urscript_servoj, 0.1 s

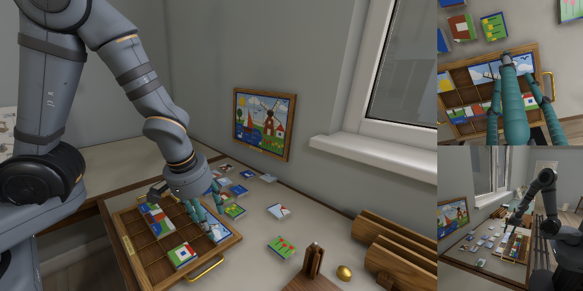R joints -17 46 12 143 -134 -12 89, 497 -68 41, 31 -3 -95, 40 -91 15, 70. Torso joints 630. Base. Camera 218 -410 431, 63 68 -37, 73 -68 -1
servoj([-0.2978, 0.7950, 0.2158, 2.5042, -2.3442, -0.2110, 1.5459])
rq_move(115)
set_torso([0.630])
set_base([0.000, 0.000, 0.0000])

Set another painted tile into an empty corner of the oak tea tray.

servoj([-0.3012, 0.8003, 0.2131, 2.5003, -2.3597, -0.2156, 1.5616])
set_base([0.000, 0.000, 0.0002])
